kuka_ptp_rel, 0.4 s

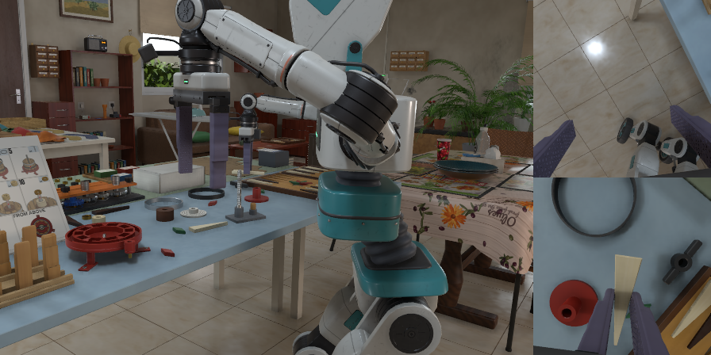R joints 81 88 -74 86 90 -97 4, 380 -577 93, 0 0 -100, -10 -99 -1, 21. L joints 144 74 -113 101 -69 116 -117, 360 420 271, 0 0 -100, 56 -83 0, 128. Torso joints 290. Base. Camera 201 1207 427, 6 -98 -20, -100 -6 3

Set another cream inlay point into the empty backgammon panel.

R: PTP_REL {A1 -1.65, A2 2.46, A3 1.26, A4 -14.37, A5 -1.07, A6 0.49, A7 -5.51}
R: GRIP(12.4)
